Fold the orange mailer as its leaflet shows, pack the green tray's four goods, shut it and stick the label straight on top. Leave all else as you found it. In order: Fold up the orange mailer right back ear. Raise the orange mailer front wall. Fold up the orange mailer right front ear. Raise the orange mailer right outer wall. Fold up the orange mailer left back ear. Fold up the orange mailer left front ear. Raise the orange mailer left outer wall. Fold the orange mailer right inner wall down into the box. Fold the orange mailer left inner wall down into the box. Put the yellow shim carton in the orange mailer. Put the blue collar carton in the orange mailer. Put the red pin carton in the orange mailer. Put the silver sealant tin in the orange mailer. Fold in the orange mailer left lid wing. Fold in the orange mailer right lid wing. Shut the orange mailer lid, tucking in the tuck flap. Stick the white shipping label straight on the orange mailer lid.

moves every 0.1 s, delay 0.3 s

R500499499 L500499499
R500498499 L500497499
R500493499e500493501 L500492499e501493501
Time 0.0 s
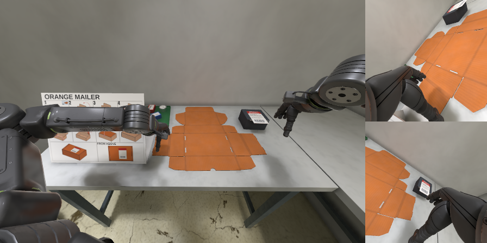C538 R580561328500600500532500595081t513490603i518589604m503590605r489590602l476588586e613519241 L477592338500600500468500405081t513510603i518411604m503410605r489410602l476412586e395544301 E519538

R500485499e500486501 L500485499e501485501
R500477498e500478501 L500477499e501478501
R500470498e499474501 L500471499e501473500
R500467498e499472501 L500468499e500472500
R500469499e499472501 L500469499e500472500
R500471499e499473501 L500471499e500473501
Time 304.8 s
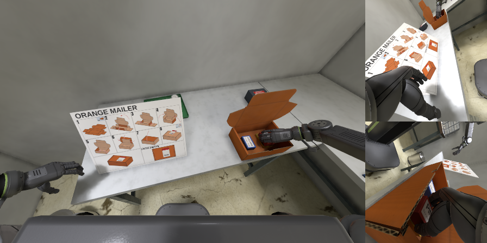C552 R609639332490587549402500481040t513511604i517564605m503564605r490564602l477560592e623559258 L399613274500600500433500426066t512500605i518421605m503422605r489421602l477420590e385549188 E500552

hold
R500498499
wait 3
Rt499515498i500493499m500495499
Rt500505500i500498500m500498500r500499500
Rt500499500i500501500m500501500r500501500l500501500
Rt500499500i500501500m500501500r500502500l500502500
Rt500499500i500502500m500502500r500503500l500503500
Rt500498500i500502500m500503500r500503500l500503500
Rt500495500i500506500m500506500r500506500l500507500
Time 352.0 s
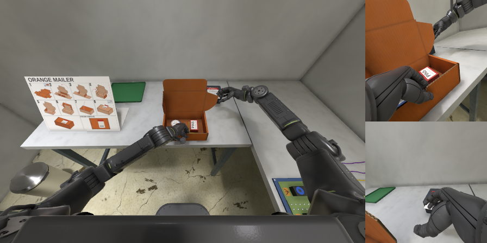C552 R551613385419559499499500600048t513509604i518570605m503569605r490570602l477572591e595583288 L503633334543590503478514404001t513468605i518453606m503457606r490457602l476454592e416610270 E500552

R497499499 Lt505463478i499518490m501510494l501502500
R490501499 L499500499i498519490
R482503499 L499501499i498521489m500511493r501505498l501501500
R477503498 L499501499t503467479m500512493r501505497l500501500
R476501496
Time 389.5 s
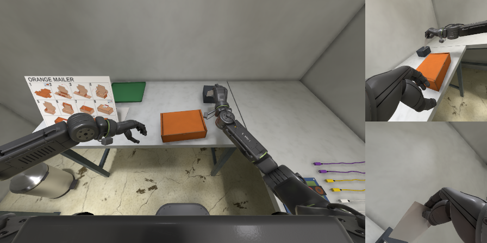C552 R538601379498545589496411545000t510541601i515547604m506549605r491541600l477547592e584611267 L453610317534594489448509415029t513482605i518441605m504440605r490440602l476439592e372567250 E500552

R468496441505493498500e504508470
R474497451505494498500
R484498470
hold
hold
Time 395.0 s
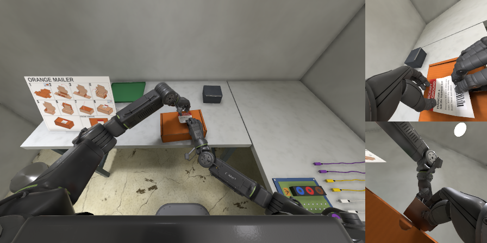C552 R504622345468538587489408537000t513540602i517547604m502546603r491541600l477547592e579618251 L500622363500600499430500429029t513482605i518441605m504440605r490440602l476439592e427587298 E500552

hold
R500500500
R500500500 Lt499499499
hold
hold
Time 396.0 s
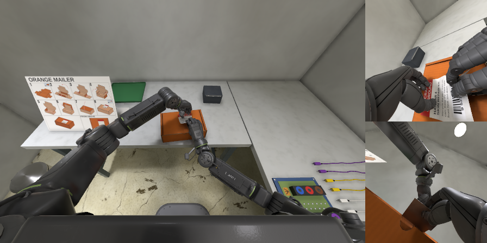C552 R504622346468538587489408537000t513540602i517547604m502546604r491541600l477547592e579618252 L502626363501600500430501429028t513482604i518441605m504441604r490440602l476439592e428588299 E500552

Rt499498500i500502500m500502500r500503500l500503500
Rt499497500i500502500m500503500r500504500l500504500 Li501492502m500497502
Rt499489501i500506500m500505500r500509501l500507500 Li501492502m500497502
Rt500486501r499509502l500507500 Lt499504501i500492501m500497502
Rt500485502i500503501m501504501r499508502 Lt500504501
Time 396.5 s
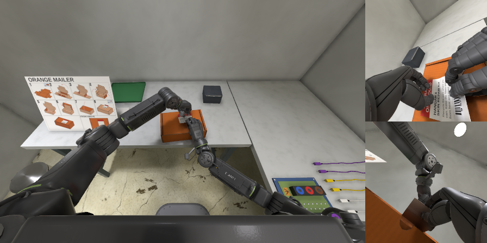C552 R504622346468538587489408537000t513537602i517550605m502549604r491544600l477549592e579618252 L502626363501600500430501429021t513477604i517445605m504442604r490440602l476439592e428588298 E500552

Rt500488501 Li500493501
Rt500492501 Li500494501m500496502
Rt500494501r500501500
hold
Rt500498501
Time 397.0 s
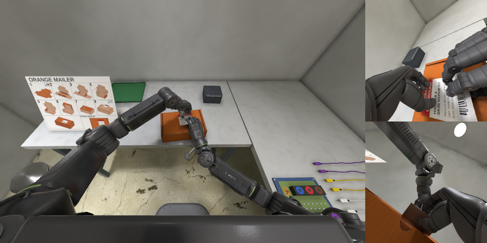C552 R504622346467538587489408537020t513522604i517555606m503554605r490554602l477557592e579618252 L501626363501600500430501429028t513481605i518440605m504441605r490440602l476439592e428588299 E500552

Rt500500501 Lt499501500i500496501
Rt500501501 Lm499496502
R500499498t500502500 Li500497500m499495501
R500498495t500502500 Lt500499499
R501496489t500503500
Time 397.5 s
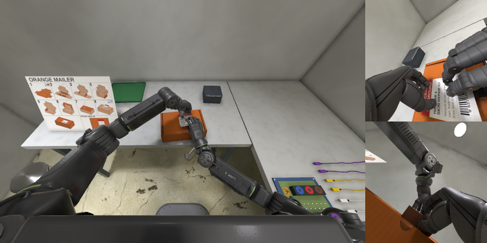C552 R505622346468538587489408537023t513519605i517554606m503554605r490555602l477557592e579618253 L501626363501600501430501429029t513482605i518439606m504441605r490440602l476439592e428588299 E500552

R502494481t500505499 Lt501498500m500495502
R503493473498502499500t500508499 L499504499i500497501
R503494469493506498500t500504499
R503497469489509497500t500501500 Lt500499500m500495502
R502499470487511496500 Li500498500
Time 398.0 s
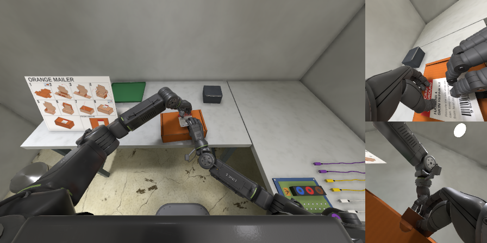C552 R505621343468538587489408537021t512521605i517554606m503555605r490555602l477557592e581618250 L502626363501600500430501429029t512482604i518440605m503441605r490440602l476439592e428588298 E500552

R502500471486512495500
R501501471485512495500 Li500499500
R501501476487510495500
R501501484
R500501493496503498500
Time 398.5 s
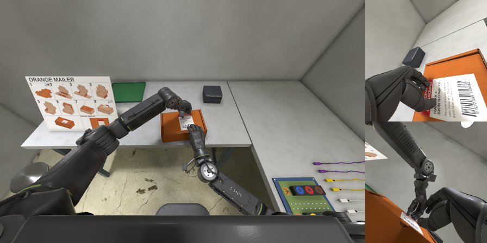C552 R507620329482553583491415553018t512524605i517554606m503555605r490555602l477557592e577621235 L501626363501600501430501429029t513481605i518439605m503440605r490440602l476439592e428588299 E500552

R500500498 Li500500501m501496502
Lt500501500
hold
R501503500 Lt500501500
R501519503e502499502 Lt500499500i500500499
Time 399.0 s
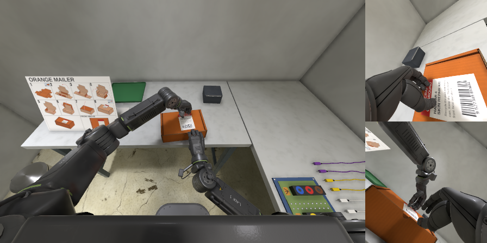C552 R507621324490562578492421561018t512524605i517554606m503555605r490555602l477557592e575622232 L502626364501600501430501429028t513481605i518439605m503440605r490440602l476439592e428588299 E500552

R502536507e501500502 Lt500499500
R501545511e498501505
R500542514
R498528514
R498514513 L499504498m500496502
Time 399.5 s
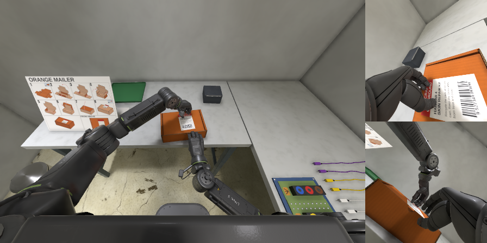C552 R507628325490562578492421561018t512524605i517554606m503555605r490555602l477557592e575622232 L502626364501600501430501429028t513481605i518440605m504440605r490440602l476439592e428588299 E500552

R499505508 L500504493
R500501504 L501505486m499496502
L503505481
L503505478m500498502
Rm500502501 L503505478m501500502
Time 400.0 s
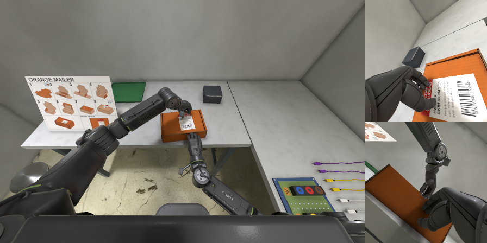C552 R507637330490561578492421561017t512524605i517554606m503553605r490555602l477557592e573623235 L501626363501600501430501429029t513481604i518440605m503439605r490440602l476439592e428589298 E500552

L503505478
L503506478m501502501
L503506478m501503501
Rm500503502 L503506478m501503501
L503506478m501504500
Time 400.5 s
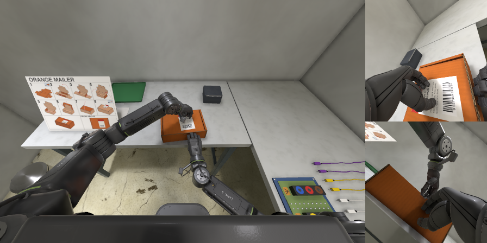C552 R507637330490561578492421561017t512524605i517554606m503553605r490555602l477557592e573623236 L503626355501600502430502429030t513481604i518440605m503436606r490440602l476439592e425591296 E500552

Rm500503501 L503506478
Rm500503501 L502505478m501503500
L501505484
Rm500504501 Lt500501500
Lm501501501
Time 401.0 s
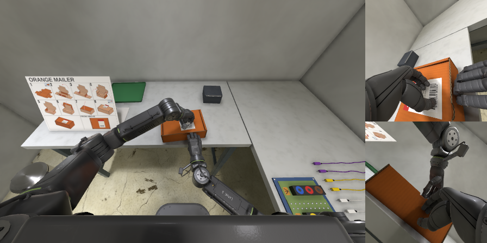C552 R507637330490561578492421561018t512524605i517554606m503554605r490555602l477557592e573623236 L505626346501600501430502429028t512480604i518440605m503440605r490440602l476439592e423594293 E500552

hold
Lm501500501
hold
L498493498
L495473497499499500500t501501500i500501500m500499501e494487507
R505493494499499500500 L484460497500497498500m500499501e478476508
R513478480498498501500m500502500 L466459494501495495500t500499500m499499500e461475499
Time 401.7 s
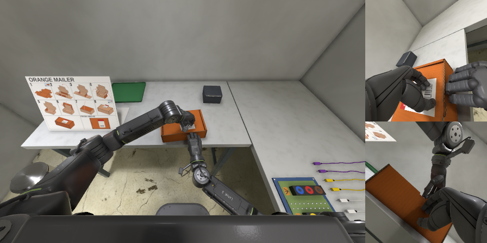C552 R507637330490561578492421561018t512524605i517554606m504554605r490555602l477557592e573623236 L505627344501600501430501429028t512481604i518440605m504442605r490440602l476439592e422594293 E500552

R526467477495495501500m500500499 L451468490502493493500t500499500e449482485
R540460488492493502500m500498499 L442474488502492492500m499500499
R550458502490490502500e570462516 L439478489502491492500
R555458510488489502500m500498500e577447526 L438480490501491491500
R557458513488488502500e578432528 L438481491501491491500e449486455
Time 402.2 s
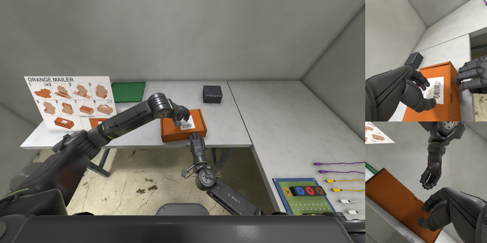C552 R511632326488563576491423563019t512524605i517554606m503557606r490555602l477557592e579620232 L496614342505600502434505425028t513481604i518441605m504440606r490440602l476439592e412587292 E500552

R557458512488488502500e573420524 L437481489502491491500
R557458511488489502500e566408518 L437481488502491492500
R556457511487489502500 L437480488502491492500
R547464510489491502500 L449483491502492493500
R529477506 L469489494
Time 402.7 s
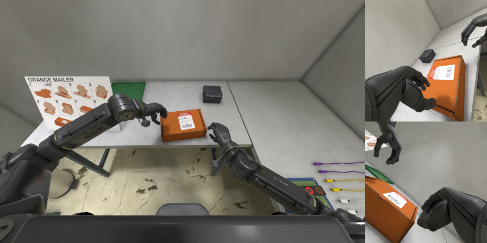C552 R533615329475574562482433573018t512524605i517554606m503555605r490555602l477557592e609598240 L470606338518598506445515418027t513481604i518441605m503441605r490440602l476439592e389582275 E500552

R513490503
L496499499
R502500500
hold
hold
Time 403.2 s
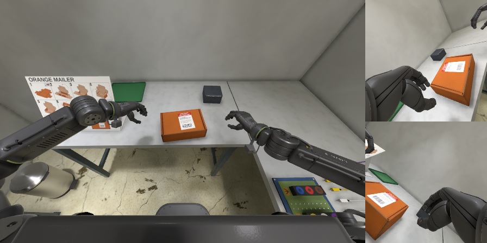C552 R549602332466581548475443578018t512524605i517554606m503555605r490555602l477557592e625567244 L453599335525596511455522413027t513481604i518441605m503441605r490440602l476439592e376572259 E500552

hold
hold
hold
hold
hold
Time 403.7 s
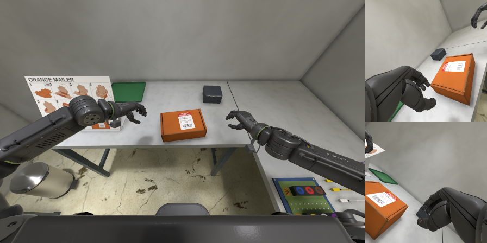C552 R549603332466581548475443578018t512524605i517554606m503555605r490555602l477557592e625567243 L452600335525596511455521413027t513481604i518441605m503441605r490440602l476439592e376571259 E500552

hold
hold
hold
hold
hold
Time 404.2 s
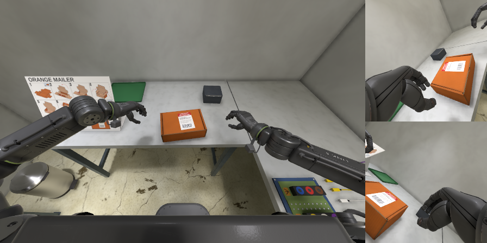C552 R549603332466581548475443578018t512524605i517554606m503555605r490555602l477557592e625567243 L452600335525596511455521413027t513481604i518441605m503441605r490440602l476439592e376571259 E500552

hold
hold
hold
hold
hold
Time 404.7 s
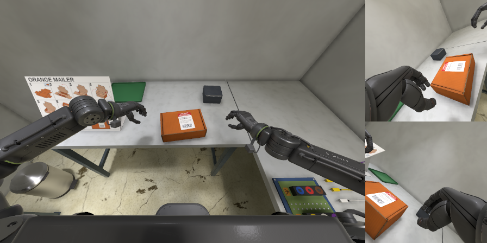C552 R549603332466581548475443578018t512524605i517554606m503555605r490555602l477557592e625567243 L452600335525596511455521413027t513481604i518441605m503441605r490440602l476439592e376572259 E500552

done
